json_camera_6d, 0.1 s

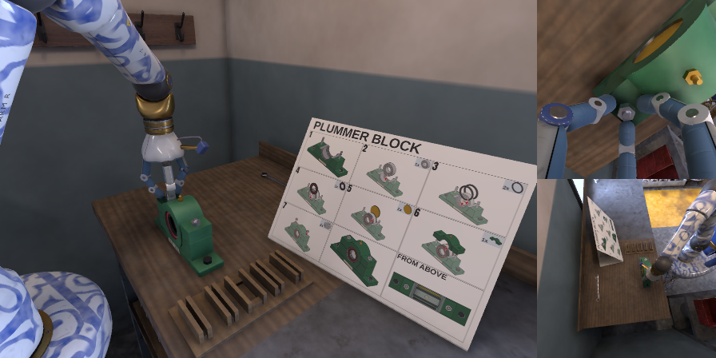R -233 32 713, -1 90 44, -57 35 -74, 26, tips 0 -21 147, 18 11 146, -18 11 146. Base. Camera 1292, 1 -90 -43
{"arm": {"position": [-0.233, 0.032, 0.713], "rotation": [0.823, 0.254, -0.509, -0.569, 0.354, -0.742], "gripper": 0.026, "thumb": [0.000, -0.021, 0.147], "index": [0.018, 0.011, 0.146], "middle": [-0.018, 0.011, 0.146]}, "base": [0.000, 0.000, 0.000]}

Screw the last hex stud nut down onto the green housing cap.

{"arm": {"position": [-0.234, 0.033, 0.713], "rotation": [0.851, 0.229, -0.472, -0.525, 0.361, -0.771], "gripper": 0.023, "thumb": [0.000, -0.018, 0.147], "index": [0.018, 0.010, 0.146], "middle": [-0.016, 0.010, 0.146]}, "base": [0.000, 0.000, 0.000]}
